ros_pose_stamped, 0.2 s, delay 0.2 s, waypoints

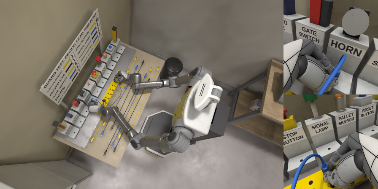R 690 -132 63, 47 54 -70, 77 -64 2, 2, tips 16 36 134, 18 60 136, 7 49 68, -11 47 60. L 779 144 58, 47 -53 -71, -77 -64 -3, 2, tips 16 -37 133, 18 -62 135, 7 -49 68, -11 -47 60. Base. Camera 341 439 1580, 4 -34 -94, -91 -40 10
right_pose: {position: {x: 0.6904, y: -0.1323, z: 0.0631}, orientation: {x: -0.833, y: -0.395, z: -0.356, w: 0.155}}
right_gripper: {position: 0.0022}
right_thumb: {thumb_x: 0.0161, thumb_y: 0.0360, thumb_z: 0.1342}
right_index: {index_x: 0.0176, index_y: 0.0600, index_z: 0.1357}
right_middle: {middle_x: 0.0067, middle_y: 0.0488, middle_z: 0.0681}
right_ring: {ring_x: -0.0111, ring_y: 0.0468, ring_z: 0.0602}
left_pose: {position: {x: 0.7792, y: 0.1436, z: 0.0584}, orientation: {x: 0.834, y: -0.396, z: 0.352, w: 0.152}}
left_gripper: {position: 0.0016}
left_thumb: {thumb_x: 0.0165, thumb_y: -0.0375, thumb_z: 0.1334}
left_index: {index_x: 0.0181, index_y: -0.0616, index_z: 0.1354}
left_middle: {middle_x: 0.0070, middle_y: -0.0489, middle_z: 0.0676}
left_ring: {ring_x: -0.0114, ring_y: -0.0466, ring_z: 0.0603}
base: {forward: 0.0000, left: 0.0000, turn_left: 0.000}

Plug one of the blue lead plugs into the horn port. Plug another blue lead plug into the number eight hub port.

right_pose: {position: {x: 0.6905, y: -0.1315, z: 0.0606}, orientation: {x: -0.835, y: -0.395, z: -0.350, w: 0.155}}
right_gripper: {position: 0.0000}
right_thumb: {thumb_x: 0.0209, thumb_y: 0.0704, thumb_z: 0.1194}
right_index: {index_x: 0.0243, index_y: 0.0270, index_z: 0.1183}
right_middle: {middle_x: 0.0066, middle_y: 0.0488, middle_z: 0.0680}
left_pose: {position: {x: 0.7793, y: 0.1437, z: 0.0568}, orientation: {x: 0.837, y: -0.395, z: 0.348, w: 0.152}}
left_gripper: {position: 0.0008}
left_thumb: {thumb_x: 0.0196, thumb_y: -0.0682, thumb_z: 0.1197}
left_index: {index_x: 0.0237, index_y: -0.0300, index_z: 0.1192}
left_middle: {middle_x: 0.0069, middle_y: -0.0487, middle_z: 0.0681}
left_ring: {ring_x: -0.0115, ring_y: -0.0467, ring_z: 0.0604}
base: {forward: 0.0001, left: -0.0005, turn_left: -0.001}
